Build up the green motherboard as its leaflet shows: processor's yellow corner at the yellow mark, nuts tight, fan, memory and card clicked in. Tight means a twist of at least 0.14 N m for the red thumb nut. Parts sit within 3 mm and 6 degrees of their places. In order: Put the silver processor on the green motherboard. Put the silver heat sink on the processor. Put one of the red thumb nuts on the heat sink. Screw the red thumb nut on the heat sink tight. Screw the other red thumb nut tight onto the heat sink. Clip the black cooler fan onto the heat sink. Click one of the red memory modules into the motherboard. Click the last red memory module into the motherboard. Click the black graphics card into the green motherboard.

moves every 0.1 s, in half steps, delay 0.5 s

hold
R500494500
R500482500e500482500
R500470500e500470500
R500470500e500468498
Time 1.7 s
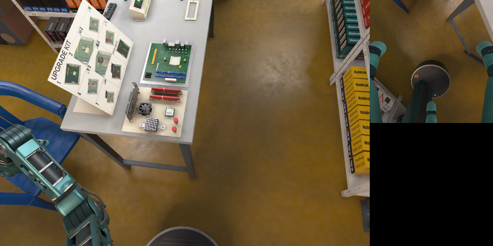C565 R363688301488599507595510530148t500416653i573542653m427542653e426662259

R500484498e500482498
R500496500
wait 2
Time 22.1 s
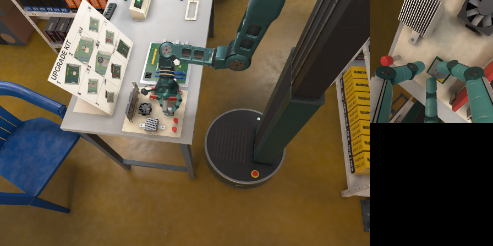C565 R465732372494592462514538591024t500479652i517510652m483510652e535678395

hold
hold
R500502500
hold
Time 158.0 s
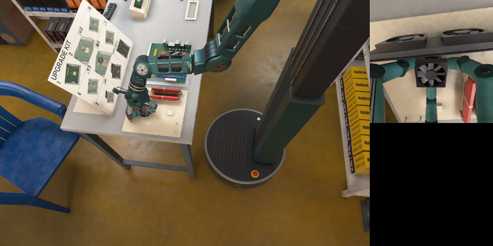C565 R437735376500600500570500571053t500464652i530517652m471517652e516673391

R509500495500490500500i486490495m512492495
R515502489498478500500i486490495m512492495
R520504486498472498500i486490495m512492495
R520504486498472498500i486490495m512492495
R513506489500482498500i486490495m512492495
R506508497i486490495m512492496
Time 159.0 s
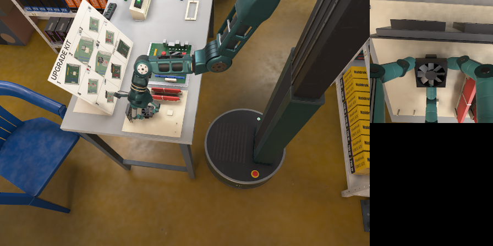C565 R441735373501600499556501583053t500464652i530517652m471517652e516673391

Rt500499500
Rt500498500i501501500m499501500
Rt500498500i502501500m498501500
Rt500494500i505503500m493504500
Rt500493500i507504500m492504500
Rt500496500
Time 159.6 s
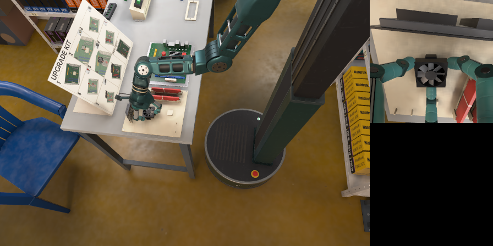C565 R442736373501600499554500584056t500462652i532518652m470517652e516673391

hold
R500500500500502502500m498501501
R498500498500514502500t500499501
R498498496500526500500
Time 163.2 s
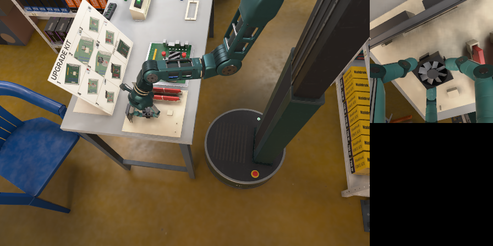C565 R443732372500600500589500546051t500466651i528516651m470518652e524676389

R500496502m538476476
R500484502501502492500m538476476
R501470506502502484500m538475476
R504458519505502474500m538475476
R509452533505502466500m538475476
R513456548504502462500m538475476
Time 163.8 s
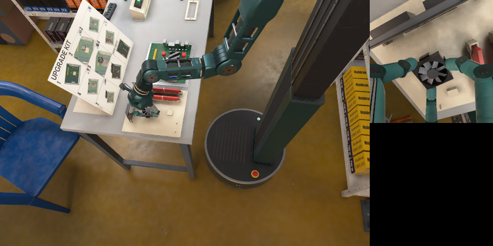C565 R442732372500600500589500546051t500466651i528516651m470518652e524676389

R520466562500504462500m538475476
R528474577498504464500m538475476
R533480588493504467500m538475476
R535486594490506475500m538475476
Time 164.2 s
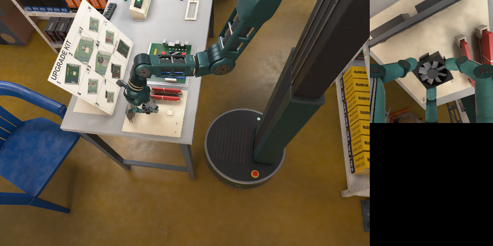C565 R444725375514599502589487544051t500466651i528516651m470518652e518674389

R536492598489506485500m537475476
R540496599488506497500m537475476
R540498599489506507500m537474476
R542498597494506519500m537474476
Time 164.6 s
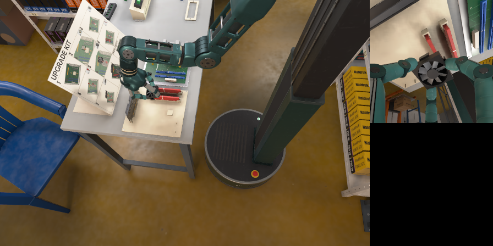C565 R449718389539592501583464543051t500466651i528516651m470518652e507669392

R541498595499506528500m537474476
R539500586503506532500m537474476
R536504576507504535500m537474476
R531510568513502533500m537474476
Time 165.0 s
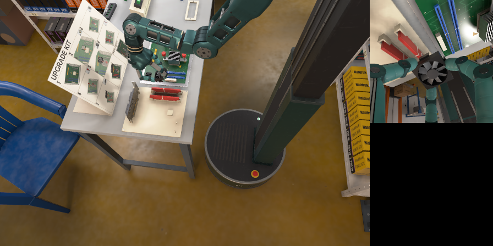C565 R458716409546588491582462542051t500466651i528516651m470518651e507668402

R528516559515502532500m537474476
R520522542513502525500i466481480m537474476
R512526523510502519500m537474476
R505522511507502511500m537474475
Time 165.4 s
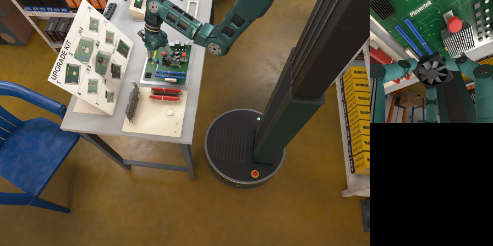C565 R465716429525596488590481538051t500466651i528516651m470518651e519673408

R502516502506500505500m537474475
R500510500m537474475
Rm537474475
Rm537473475
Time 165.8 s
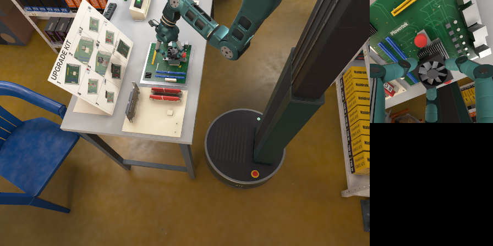C565 R470720440504600497593497536051t500466651i528516651m470518651e532676406

Rm537473475
Rm537473475
Rm537473475
R500500500m537473475
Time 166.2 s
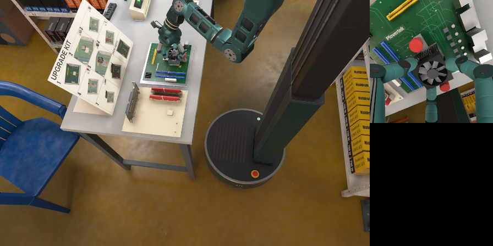C565 R470723441501600500593499536051t500466651i528516651m470517651e535677404

R498506500i466481481m537473475
R498512500500502500500m537473475
R500514500m537473475
R500514500i467481481m537473475
R500512500m537473475
R500512498m538473475
R500518498m538473475
R500522500500500498500m538473475
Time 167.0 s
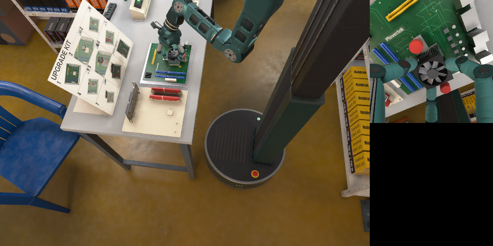C565 R470724441501600500594499535051t500466651i528516651m470517651e535677404

Ri464479478m539478477
R500520500
hold
hold
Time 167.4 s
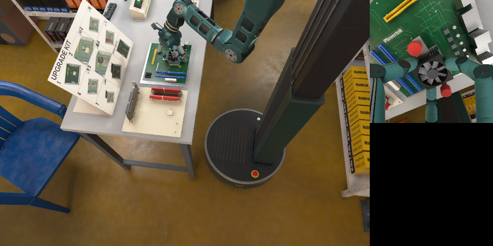C565 R470726441500600501594500535051t500466651i528516651m470517651e535677403

R500510500
R500502500
R500498500
R500496500
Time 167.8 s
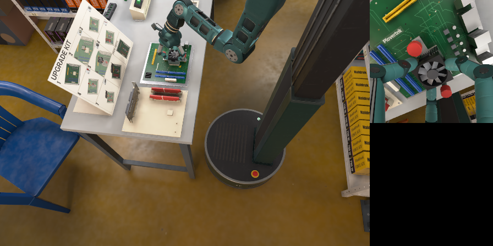C565 R470726441500600502594499535050t500466651i528516651m470518651e535677403

hold
hold
Rt500517495i480489492m522488492
R500498500t500501500i499500500m501500500
Rt500499500i501500500m499500500
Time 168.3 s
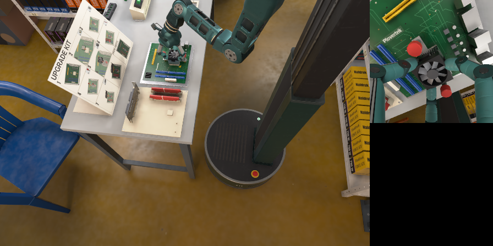C565 R470726441501600501594499535050t500466651i528516651m470518651e535678403

R500500500t500499500i501500500m499500500
Rt500499499i501501499m499500499
Rt500498499i501501499m499501499
Rt500497500i503502500m498501500
R500498498i502501500m498501500
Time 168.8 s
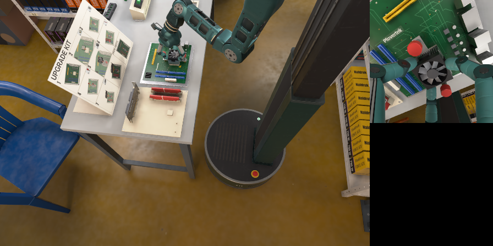C565 R470726441501600501594499535054t500465652i529517652m468518652e535678403

R500482498i503502500
R500466498498496498500t500501501i499500501m502499501
R497460492493486493500t500507501i494497501m507496501
R494462481487476487500t500511500i491495501m510494500
R491472469484472482500t500512500i490495501m511494500
R488482461484470482500t500512500i490494500m511494500
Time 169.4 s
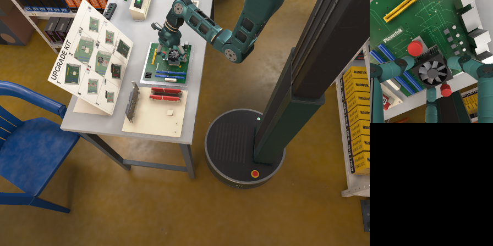C565 R470725441501600501594499535061t500461652i532519651m465520652e535678403

R489490453486470482500t500503499i495497498m505497498
R489494451488468483500t500514494i482490491m518490491
R487496446489466487500t500503500i498499500m503498500
R488500444491466491500t500509497i490494496m510494496
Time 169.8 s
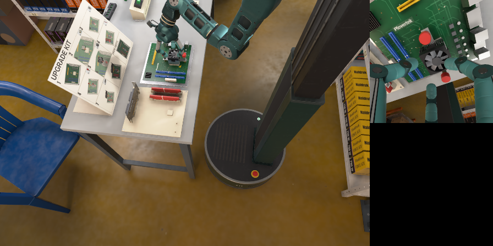C565 R470717438508600496589495546046t500469652i527515652m472516652e531676407

R490504443494466499500t500495503i506503504m494504504
R490504443497464508500t500503499i496497498m504497498
R492504445501466514500t500495503i506504504m494503504
R493506451502470520500
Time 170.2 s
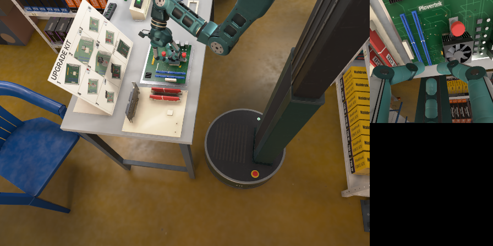C565 R468715427522597489574490566015t500482649i513507648m487508648e522673410

R494510457503474526500
R496512463505478529500
R497514468505480531500
R499514472505480531500
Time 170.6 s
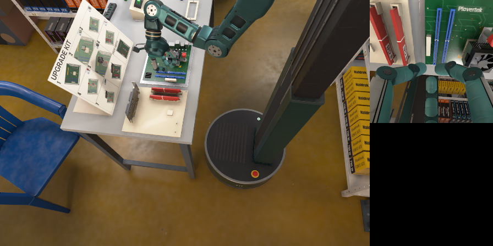C565 R465716415523597493555493583014t500483650i512507649m487507649e519673407

R500516476507480531500
R500520480507482533500
R500522482507484533500
R501522486507486533500
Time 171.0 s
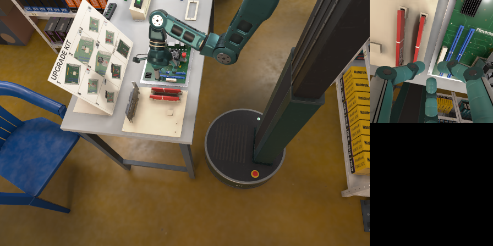C565 R463718407505600499539499592024t500479653i517510653m483510653e526676401

R503520492509486531500
R502520496507488527500
R500516498504492517500
R500512500503496508500
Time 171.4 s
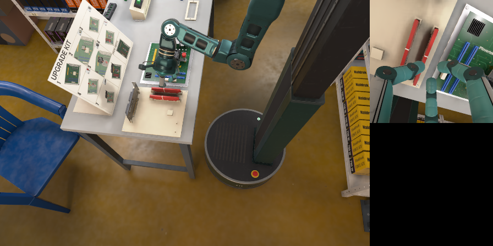C565 R462722402481598503525502597024t500479653i518510653m483510653e537678396

R500506500
R500504500500500502500
hold
hold
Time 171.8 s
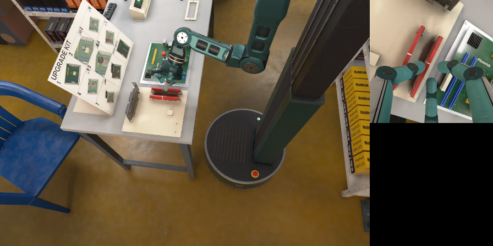C565 R462726400461592506516501599024t500479653i518510653m483510653e548679392

hold
R502510500
R502520500
R500526498
